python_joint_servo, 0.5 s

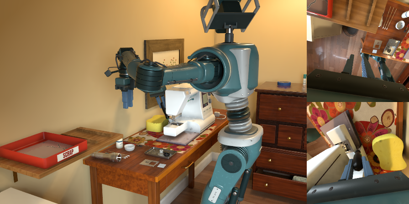R joints 81 35 -93 64 -93 98 127, 517 -299 946, -29 -15 -94, 95 -17 -27, 25. L joints 91 77 -79 123 97 -100 46, 358 328 1095, 1 -1 -100, 1 -100 1, 24. Torso joints 468. Base. Camera -365 1397 1382, 48 -85 -21, -87 -49 -2
right.servo_j([1.410, 0.619, -1.625, 1.112, -1.615, 1.714, 2.221])
right.gripper.move(0.025)
left.servo_j([1.587, 1.347, -1.376, 2.138, 1.687, -1.739, 0.808])
left.gripper.move(0.024)
torso.move(0.468)
base.move(0.000, 0.000, 0.000)

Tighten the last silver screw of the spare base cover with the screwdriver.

right.servo_j([1.405, 0.624, -1.612, 1.121, -1.629, 1.718, 2.904])
right.gripper.move(0.000)
left.servo_j([1.588, 1.347, -1.376, 2.138, 1.688, -1.739, 0.809])
left.gripper.move(0.025)
